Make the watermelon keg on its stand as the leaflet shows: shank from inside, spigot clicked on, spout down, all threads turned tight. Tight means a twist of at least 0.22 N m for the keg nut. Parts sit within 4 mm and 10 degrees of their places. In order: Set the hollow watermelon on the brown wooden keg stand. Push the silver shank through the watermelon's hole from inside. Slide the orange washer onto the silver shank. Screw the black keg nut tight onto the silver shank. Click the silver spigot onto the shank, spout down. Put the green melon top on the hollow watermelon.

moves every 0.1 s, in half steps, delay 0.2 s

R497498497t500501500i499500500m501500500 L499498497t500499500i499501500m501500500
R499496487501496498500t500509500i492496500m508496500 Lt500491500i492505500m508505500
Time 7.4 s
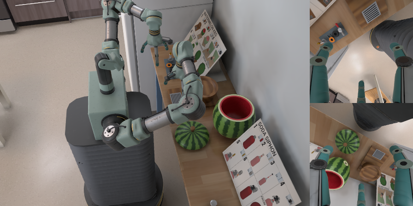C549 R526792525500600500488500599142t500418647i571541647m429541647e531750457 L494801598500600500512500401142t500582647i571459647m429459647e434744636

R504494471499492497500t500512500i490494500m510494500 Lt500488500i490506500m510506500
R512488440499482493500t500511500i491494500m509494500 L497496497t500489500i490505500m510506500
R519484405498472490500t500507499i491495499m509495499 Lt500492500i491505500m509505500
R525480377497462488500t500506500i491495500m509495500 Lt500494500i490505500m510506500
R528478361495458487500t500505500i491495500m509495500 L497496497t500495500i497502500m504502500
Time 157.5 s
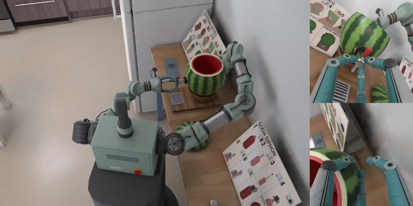C549 R596811583506586551569534436037t500470648i521512646m477510647e595780485 L522828569598500518508410457019t500516643i517489644m487491643e417873531

Rm479489498
Rm480489498
Rt500501500m481489498
Rm482490499
R484498500m483491499 L505498495
R488498498m483492499 L503498494
R492498499m484492500 L501498496
R496500499m485493500 L499498496
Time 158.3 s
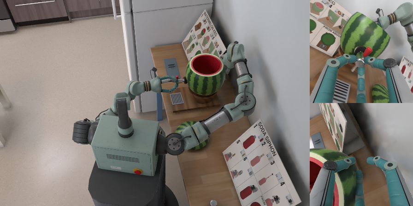C549 R596811583506586551569533436035t500475647i521512646m474508647e594780485 L522828569598500518508410457019t500516644i517489644m487491644e417873531

R496498499m487494500 L497498496
R496496499m490496500 L495498495m526515481
R494480499m491497500
R494464499m493498500
R492448497m496499500
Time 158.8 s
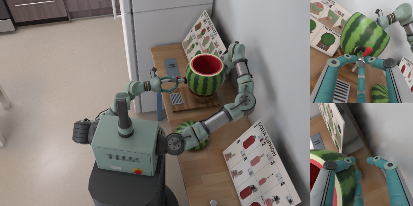C549 R597811583506586551568534435038t500475647i521512646m469506647e594780485 L522828569598500518508410457019t500516644i517490645m486492644e416873531

R492444497m499499499
R492458497m501499499
Rm505502500
Rm509504500
Rm509505500
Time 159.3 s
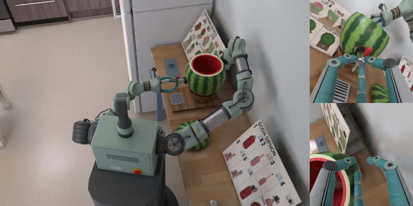C549 R597803583506586551568534435039t500475647i521512646m467506647e592776486 L522828569598500517508410457019t500517644i517490645m486492644e416873531

Rm507504500
hold
Rm502501500
L494498497
hold
hold
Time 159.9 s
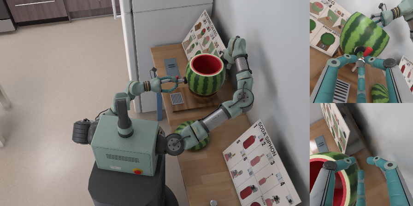C549 R597803583507586551567534434034t500475647i521512646m478512647e592776486 L522828569598500517508410457019t500517644i517490645m486492644e416873531

R496502497
R496510497 L496498497
R496516497
R496520499
R496522499
R494522499
R494520497
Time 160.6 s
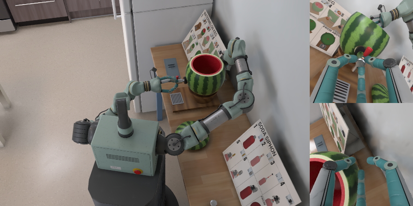C549 R597806583507586551567534434034t500475647i521512646m478512647e593777486 L522828569598500517508410457019t500517644i517490645m486492644e416873531

R492518497
R492514497
R492508497 L498498500
R488504496 L502498500
R482500496 L506498501
